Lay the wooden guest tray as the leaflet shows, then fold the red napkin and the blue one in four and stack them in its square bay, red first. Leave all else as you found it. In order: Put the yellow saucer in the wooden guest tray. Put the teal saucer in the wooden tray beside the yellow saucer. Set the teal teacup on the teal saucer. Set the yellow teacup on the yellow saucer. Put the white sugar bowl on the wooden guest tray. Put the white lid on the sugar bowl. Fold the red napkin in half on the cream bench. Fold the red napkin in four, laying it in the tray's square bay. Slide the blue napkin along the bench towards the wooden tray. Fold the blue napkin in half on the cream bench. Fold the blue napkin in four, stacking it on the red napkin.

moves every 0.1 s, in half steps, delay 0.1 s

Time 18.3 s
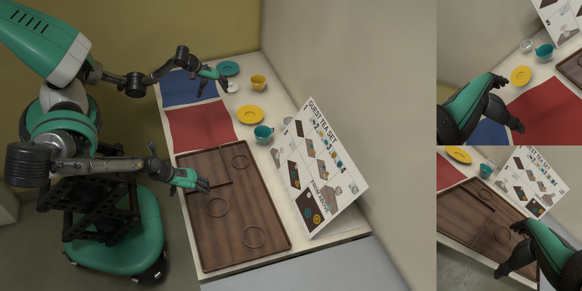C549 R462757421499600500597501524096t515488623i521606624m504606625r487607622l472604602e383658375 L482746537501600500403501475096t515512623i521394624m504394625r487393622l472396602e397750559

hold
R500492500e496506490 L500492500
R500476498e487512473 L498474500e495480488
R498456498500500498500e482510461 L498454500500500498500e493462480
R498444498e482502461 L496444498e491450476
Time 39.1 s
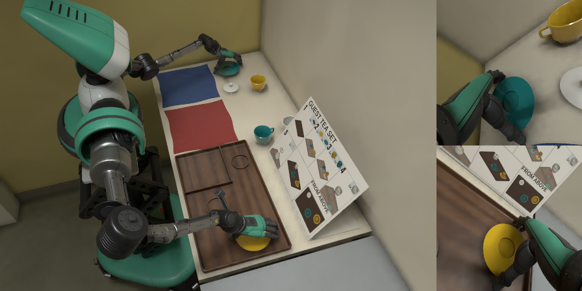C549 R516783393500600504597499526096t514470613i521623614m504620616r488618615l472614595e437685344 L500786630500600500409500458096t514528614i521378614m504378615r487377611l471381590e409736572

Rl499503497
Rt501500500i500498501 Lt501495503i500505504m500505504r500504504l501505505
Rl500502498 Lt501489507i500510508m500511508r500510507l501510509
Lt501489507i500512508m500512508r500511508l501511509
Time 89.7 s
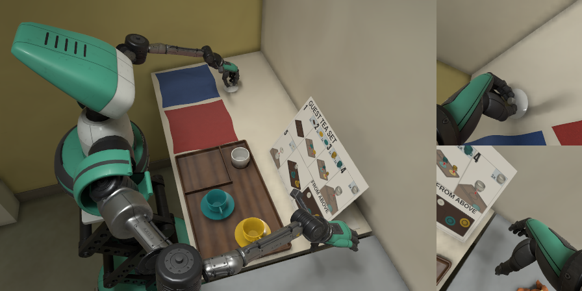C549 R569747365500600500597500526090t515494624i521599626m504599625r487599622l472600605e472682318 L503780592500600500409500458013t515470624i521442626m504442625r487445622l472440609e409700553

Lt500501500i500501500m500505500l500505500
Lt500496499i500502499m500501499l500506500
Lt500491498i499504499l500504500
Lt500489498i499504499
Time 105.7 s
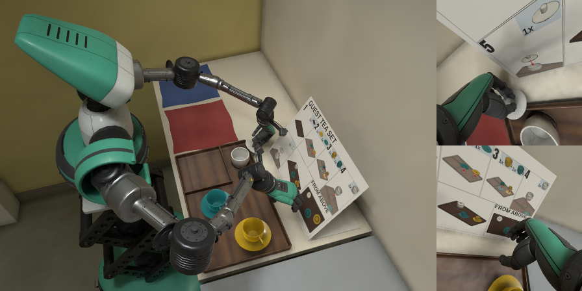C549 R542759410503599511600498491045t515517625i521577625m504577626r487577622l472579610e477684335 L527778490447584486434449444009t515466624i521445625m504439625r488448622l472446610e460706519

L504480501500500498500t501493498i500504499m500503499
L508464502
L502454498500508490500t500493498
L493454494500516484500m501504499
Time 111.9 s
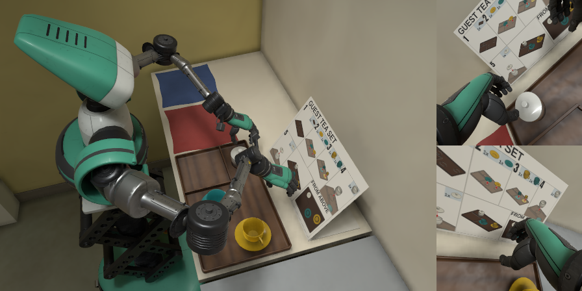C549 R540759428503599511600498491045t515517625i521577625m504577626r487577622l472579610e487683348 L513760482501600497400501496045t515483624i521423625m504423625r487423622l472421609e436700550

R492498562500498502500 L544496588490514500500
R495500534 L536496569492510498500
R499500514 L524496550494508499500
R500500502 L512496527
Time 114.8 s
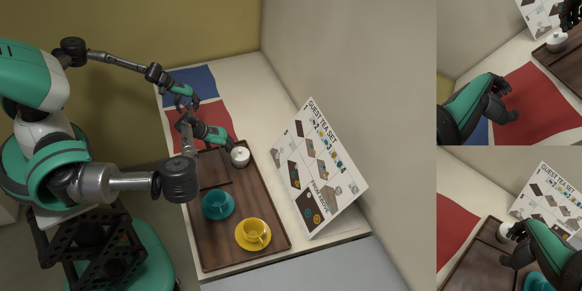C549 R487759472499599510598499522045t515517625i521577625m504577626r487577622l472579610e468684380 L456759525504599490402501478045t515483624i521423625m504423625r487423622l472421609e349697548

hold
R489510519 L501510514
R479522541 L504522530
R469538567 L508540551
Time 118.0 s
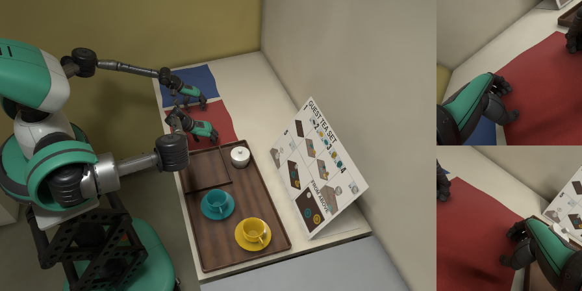C549 R471785507500599511598498522044t515517625i521577625m504577625r487577622l472579610e457703419 L460785554504599491403502477045t515483624i521423625m504423625r487423622l472421609e356708544

Rt500499500
R500510500 L498512499499500502500t501499501
hold
hold
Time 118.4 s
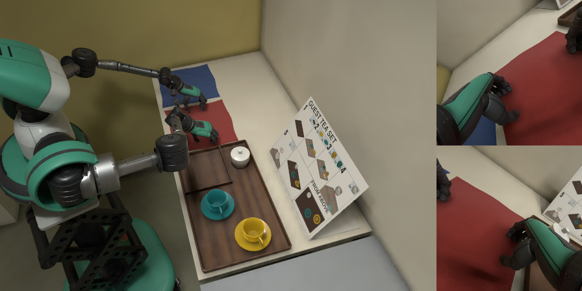C549 R471785507499599511598498522045t515517624i521577625m504577625r487577622l472579610e457703419 L460784554504599491403502477045t514484624i521423625m504424625r487423622l472421609e356708544

Rm500501501
R500508500 L498512499t502499500m500499501
L498512499501500503500
R500510500499498502500t501499500
Rm500501501
hold
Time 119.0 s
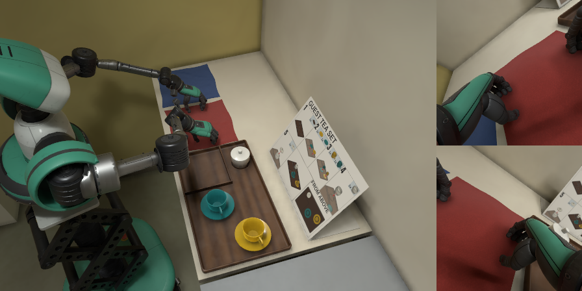C549 R471785507499599511597498522045t515517624i521577625m504577625r487577622l472579610e457703418 L460784554503600491403501477044t515483625i521423625m504424625r487423622l472421609e356707545

Rm500501502
hold
Rm500502502 Lm500498501
hold
R498510499499500502500
Rt499500500 Lt500501500
Rm500503501
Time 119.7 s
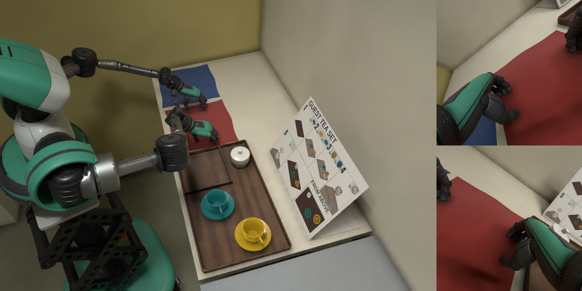C549 R471785507500599511597498523045t516516624i521577625m504576625r487577622l472579610e457703418 L460784554504600491403502477044t516483625i521423625m504423625r487423622l472421609e356707545

R498510499499500502500
hold
R500510500
hold
R500510500498500499500
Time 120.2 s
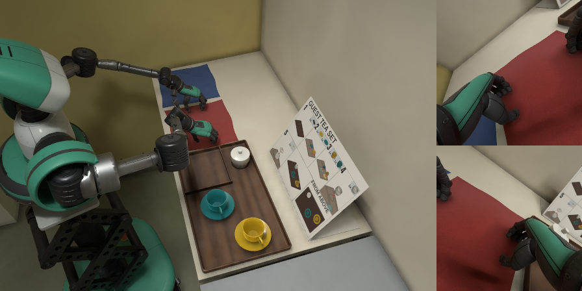C549 R471785507500599510597497522045t515517624i521577625m504577625r487577622l472579610e457703419 L460784554504600491403502477045t515483625i521423625m504423625r487423622l472421609e356707545

Lm500498501
R500510500499500502500 Lt499501499
hold
hold
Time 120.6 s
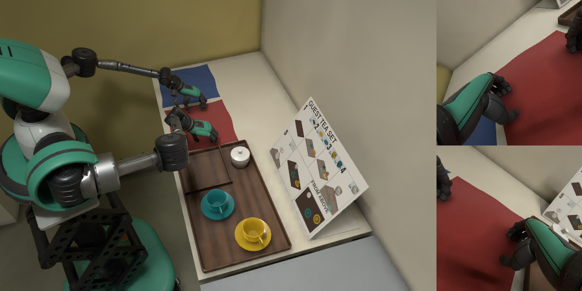C549 R471785507501599510597497522045t515517624i521577625m504577625r487577622l472579610e457703419 L460784554504600491403502477045t515483624i521423625m504423625r487423622l472421609e356707545

Rm501503501
Lt500500501m500497502
L498512499
Rt500500501m500503501
L498514499499500502500
hold
Rm499502501 L498512499t501500500
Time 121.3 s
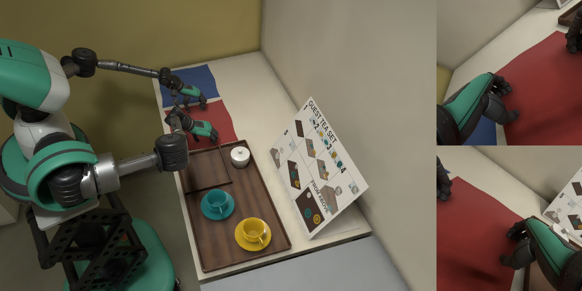C549 R471785507500599510597498522045t515518625i521577625m504578626r487577622l472579610e457703419 L460784554504600492403502477045t515483624i521423625m504423626r487423622l472421609e356707545

Rt500499500
Rt500498500m499501501 Lt501500500
hold
L498512499501502503500
Lm499496501
hold
L498512499499500502500
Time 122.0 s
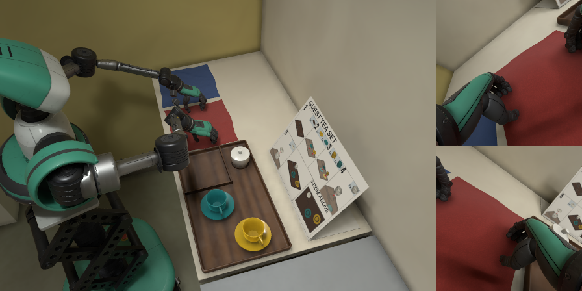C549 R471785507500599510597497522045t515517625i521577625m504577626r487577622l472579610e457703419 L460784554504600492403502478045t515483624i521423625m504423625r487423622l472421609e356707545

Rt500499499
Rm500501500
hold
Rt501499500
Rt500502501i500497500m500498501r500497500l500499500 Lt500497500i500502500m500501500r500503500l500504500
Rt500504501i500495500m500496501r500494500l500497500 Lt500495500i500504501m500505500r500505500l500506500
Ri500495500m500495500 Lr500505500l500506500
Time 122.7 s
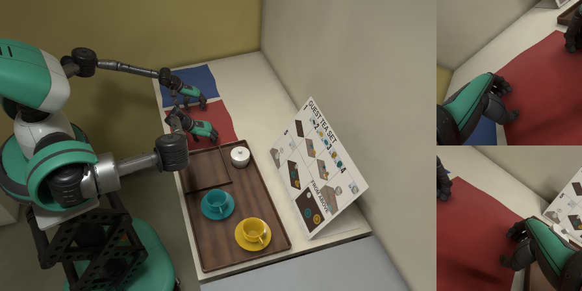C549 R471785507501599510597497522045t515517624i521576625m504577625r487577622l472579610e457703419 L460784553504600492403502478045t515483624i521424625m504423625r487423622l472422609e356707545

Rt500505500i500495500m500495500r500494500l500497500 Lt500495500i500504500m500505500r500505500l500506500
Rt500505500i500495500m500495500r500494500l500497500 L500512500t500496500i500506500m500505500r500505500l500506500
Rt500505500i500495500m500495500r500494500l500497500 Lt500496500i500506500m500505500r500505500l500505500
Rt500505500i500495500m500495500r500494500l500496500 Lt500495500i500505500m500505500r500505500l500505500
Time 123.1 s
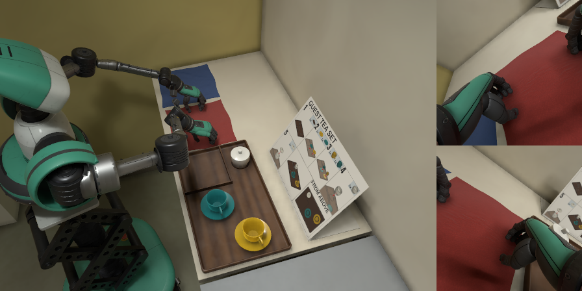C549 R471785507500599510597498522035t515520625i521569625m504571625r487569622l472575610e457703419 L460784553504600492403502477036t515480624i521429625m504429625r487430622l472430609e356707545

Rt500506500i500495500m500495500r500494500l500496500 Lt500495500i500506500m500505500r500505500l500505500
R503510499497500501500t500506500i500495500m500495500r500494500l500496500 Lt500495500i500506500m500505500r500505500l500505500
Rt500506500i500494500m500495500r500494500l500495500 L500512500499500502500t500494500i500506500m500505500r500506500l500504500
R502510501t500507500i500494500m500496501r500494500l500495500 Lt500494500i500506500m500505500r500506500l500504500
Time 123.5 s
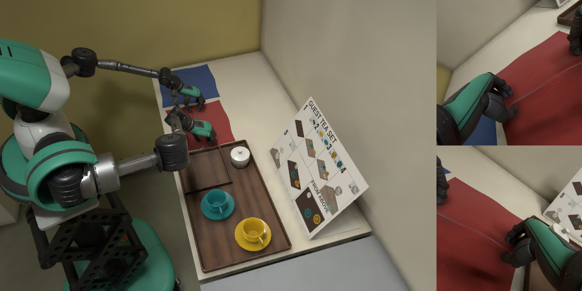C549 R471785507499600510597498523025t515524625i521563626m504565625r487561622l472570610e457703419 L460784553503600492403501477026t515477625i521437626m504435625r487437622l472436609e356707545

Rt500507500i500494500m500496501r500494499l500494500 Lt500494500i500506500m500504501r500506500l500504500
Rt500507499i500494499m500495500r500494499l500494500 Lt500494500i500506500m500504501r500506500l500504500
R500512500499500502500t500507499i500494499m500495500r500494500l500494500 Lt500494500i500507500m500504501r500506500l500504500
Rt499506500i500495500m500496501r500495500l500494500 L498510499501500503500t500494499i500507499m500505500r500506500l500504500
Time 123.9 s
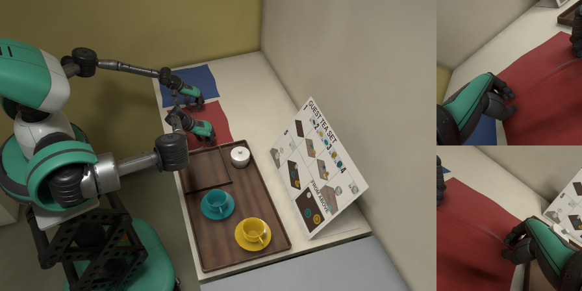C549 R471785507500600509597498522011t516531625i521556626m504558625r487554621l472563610e457703419 L460784553503600492403501477013t515471625i521444626m504441625r487444622l472441609e357707545

Ri500496500m500496501r500495500l501494500 L498512499t500493499i500507498m500505500r500506500l500504500
R499510497t500505500i500495500m500496501l501494499 Lt500493499m500505500r500505500l500505500
R501510498t500507499i500494498m500496500l500494499 Lt500496500i500503499m500504500l500505500
Rt500505499m500495500l500494500 Lt500499499m500505500l500505500
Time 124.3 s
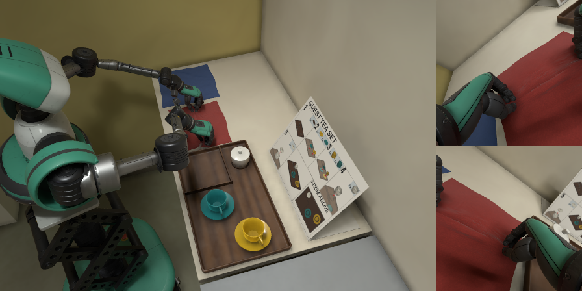C549 R471785507499600509597499523002t515535625i521552626m504552625r487548622l472555609e457703419 L460784553502600492403500477003t515467625i521451625m504447625r487451622l472446609e357707544

Ri499498500m499500500l500495500 Lm500505500
Rt500513496i499494498m500499499 Lt500495499i500499500m501500500
R500510500t501521493i499490496m500497498 Lt500487497i499502499m500500499
Rt502525491i499487495m501495498 Lt501479494i499506497m500502498
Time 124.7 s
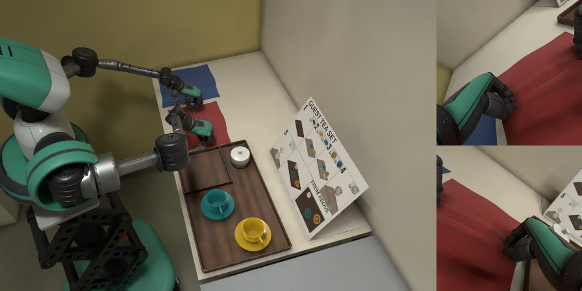C549 R471785507499600509597499523000t515536625i521551626m504550625r487547622l472549609e457703419 L460784553502600492403501477002t516468625i521452625m504451625r487453622l472451609e357707544

R501510498 L498512499t501477492i499510496m500504498
R501510498 L500512500
Rt502523491i497488495m500494498
hold
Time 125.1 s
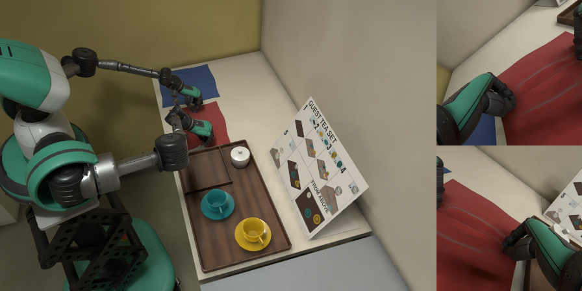C549 R471785507499600509597499523000t515538625i523550626m505550625r487547622l472549609e457703419 L460785553502600492403500477000t516462624i522449626m504451624r487453622l472451609e357707544

Rm500494497 Lt501481492i498512495
Ri498487495
hold
R501506498 L499504502
R501496498 L499492502
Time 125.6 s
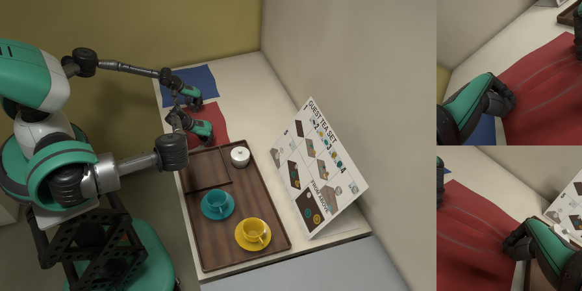C549 R471785508499600509597499523000t515538625i522549625m504549625r487547622l472549609e457703419 L460785553502600492403500477000t516462624i521450626m504451624r487453622l472451609e357707544

R500482500 L500478500
R502466501 L503464499t501481493
R499458502t503524491 L501460498
R500464500 L498464499
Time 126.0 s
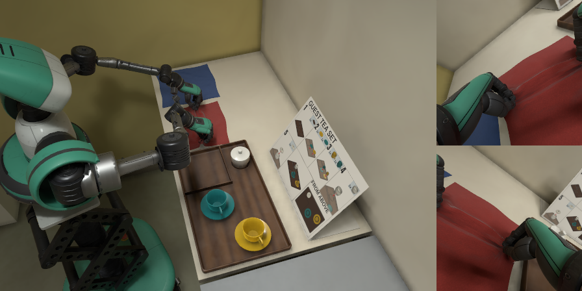C549 R471781508499600509597499522000t515538625i522549625m504549625r487547622l472549609e458701418 L461780553502600492403500477000t516461624i521449626m504451624r487453622l472451609e356706545

R498478499 L498476499m500504498
hold
hold
R500500500 Lt502482493
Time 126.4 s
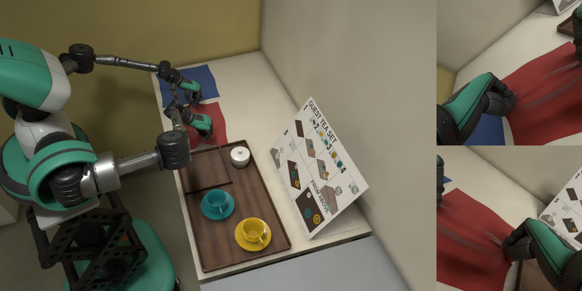C549 R471777508499600509597499522000t515539625i522549625m504549625r487547622l472549609e459699418 L460776553502600492403500477000t515460624i521449626m503451624r487453622l472451609e354704546

L500500500
hold
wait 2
R484480496502500501500e505484496 L484482496498500499500
R468460491503500502500e510472487 L465460492494500499500
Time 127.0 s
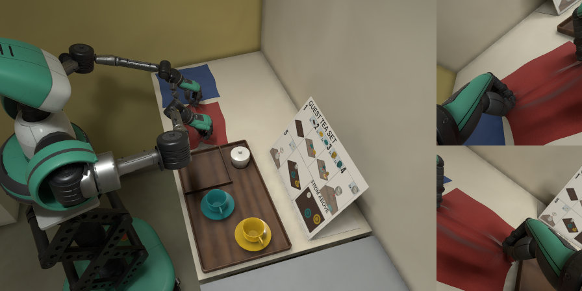C549 R471777508499600509597499522000t515539625i522549625m504549625r487547622l472549609e459698417 L460776553502600492403500477000t515460624i521449626m503451624r487453622l472451609e353703546

R446436486e511464488 L445436487
R432426482e510462487 L430424481498498499500
R416424478500498500500e507464492 L415424475
R408432476e502466497 L406432475m501504498
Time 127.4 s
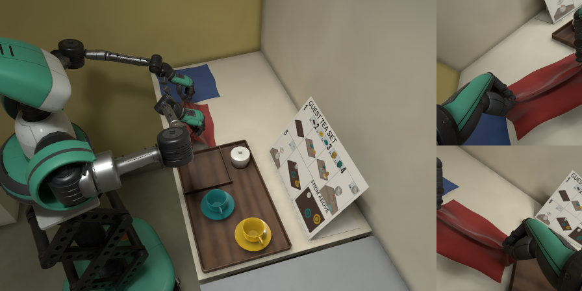C549 R460764505498599511597499523000t515539625i522549625m504549625r487547622l472549609e461691415 L449763550503599490403500476000t515460624i521449626m503451624r487453622l472451609e338697550

R398450472497496501500e498476508 L397450471499498502500
R393460474e492482518 L392460471
R388476471e488494525 L386476470
R389482472e482498531 L388482471
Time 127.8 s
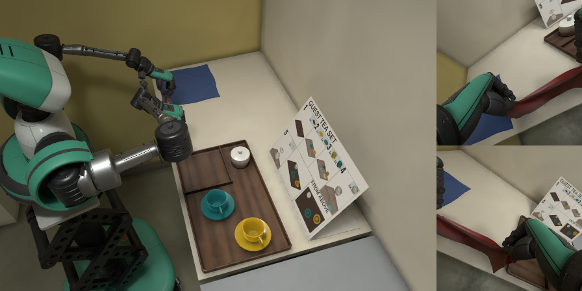C549 R440754499498599510597499524000t515539625i522549625m504549625r487547622l472549609e460687418 L428754545503599490403501475000t515460624i521449626m504451624r487453622l472451609e316692547

R394504472499498502500e480508535 L393502469497498501500
R410524477e477518537 L407524473
R452558487e483530525 L449560485
R497584501e489542512 L494584499
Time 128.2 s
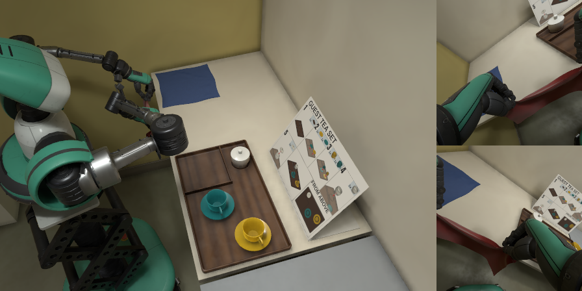C549 R422755494498599510597500525000t515539625i522549625m504549625r487547622l472549609e456688423 L410754540504599490403501474000t515460624i521449626m504451624r487453622l472451609e301689541

R538594510499500506500e503542490 L536594509498500508500
R562584517498500512500e512534475 L562584517497500514500
R583564519496500519500e521522463 L581566523495500520500
R595544524494500522500e521514459 L592546524494500522500
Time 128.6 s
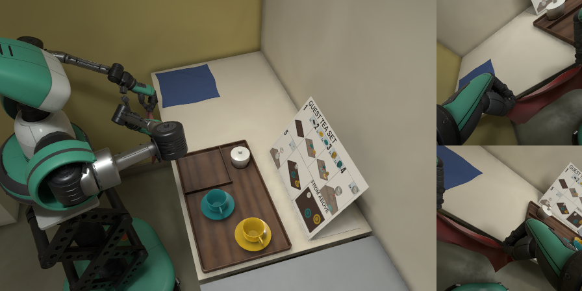C549 R427774496492599509597505525000t515539625i522549625m504549625r487547622l472549609e457697421 L415773541497599488404494474000t516460624i521449626m504451624r487453622l472451609e317695547

R599530524493500524500e518512464 L596530525496500523500
R596520525495500525500e513510473 L596520525496500523500
R593518523496500523500e508512482 L592518524494500522500t502482493
R593514523496500523500e502512492 L592514524494500522500
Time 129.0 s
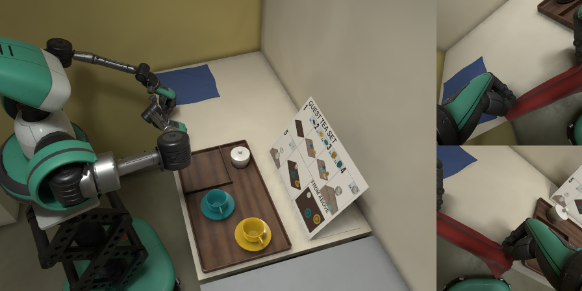C549 R446780501476597504594523524000t514539625i522549625m504549625r487547622l472549609e460700415 L434779546480597483406477475000t516460624i521449626m504451624r487453622l472451609e343701549

R592512524495500520500 L591512526495500520500
R588514522495500520500 L589512525495500520500
R576510520496500519500 L575510522497500517500
R559508513497500514500 L557508516499500513500
